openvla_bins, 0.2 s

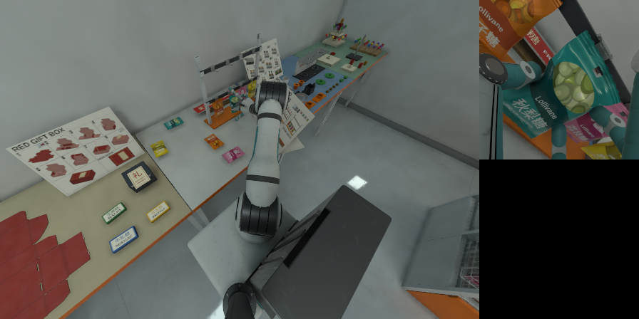R -21 -379 1066, -66 -44 60, 73 -56 39, 68, tips 0 -42 147, 109 -36 132, 25 35 146, -25 34 146, -109 -35 133. Base. Camera 799, 0 -57 -82

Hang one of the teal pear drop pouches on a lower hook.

126 126 130 128 128 128 108 128 128 128 128 128 128 128 128 128 128 128 128 128 128 128 128 128 128
